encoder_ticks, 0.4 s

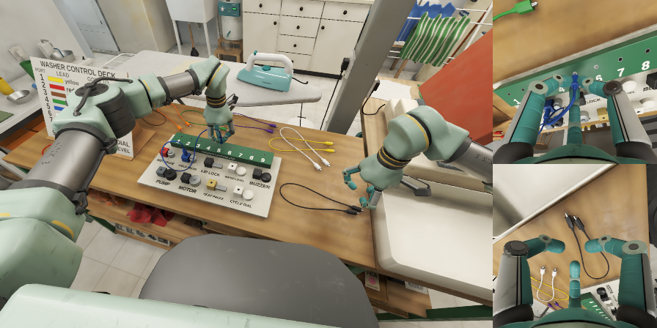R joints 66 55 -69 118 -142 120 86, 428 -281 911, 0 0 -100, -37 93 0, 34, tips 0 -25 132, 22 12 133, -21 12 132. L joints 84 22 -91 65 -127 103 -79, 616 164 900, 0 3 -100, 0 -100 -3, 8, tips 0 13 147, 11 -6 146, -8 -5 146. Torso joints 378. Base. Camera 102 8 1407, 62 7 -78, 12 -99 0
2804,2679,1265,3390,428,3415,3031,34,0,-25,132,22,12,133,-21,12,132,3007,2299,1012,2787,602,3224,1149,8,0,13,147,11,-6,146,-8,-5,146,378,0,0,2048

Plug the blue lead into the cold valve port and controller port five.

2804,2678,1264,3386,428,3414,3029,33,0,-25,133,22,12,133,-21,13,132,2982,2293,1011,2773,595,3195,1156,10,1,-11,131,-12,12,127,11,9,131,378,0,0,2048
